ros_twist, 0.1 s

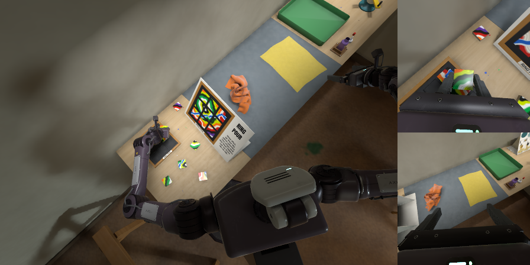R 485 -546 442, 68 6 -73, 11 -99 2, 110. L 580 316 79, 50 -15 -85, -33 -95 -2, 47. Base. Camera 107 155 1251, 32 -3 -95, -24 -97 -5

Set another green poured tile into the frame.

right_twist: {linear: {x: 0.000, y: 0.000, z: 0.000}, angular: {x: 0.00, y: 0.00, z: 0.00}}
right_gripper: {position: 0.110}
left_twist: {linear: {x: -0.031, y: 0.121, z: 0.014}, angular: {x: 0.04, y: -0.04, z: 0.69}}
left_gripper: {position: 0.042}
cmd_vel: {linear: {x: 0.000, y: 0.000}, angular: {z: 0.00}}
